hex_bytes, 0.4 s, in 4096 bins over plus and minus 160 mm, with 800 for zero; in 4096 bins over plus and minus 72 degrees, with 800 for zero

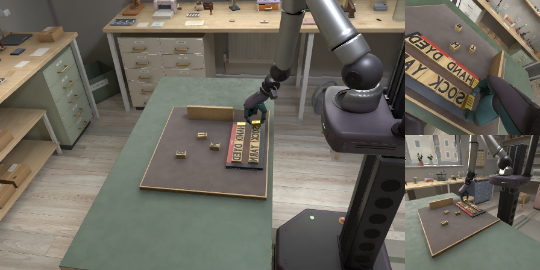R 163 839 1143, 14 99 -3, -98 14 17, 18, tips 16 23 124, 15 69 126, 7 45 63, -10 43 56, -22 42 51. Base. Camera 901, -4 62 79, 100 7 0

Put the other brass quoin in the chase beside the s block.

80B8338347E38067FFF6D800800800800800800800800800800800800800800800800800800
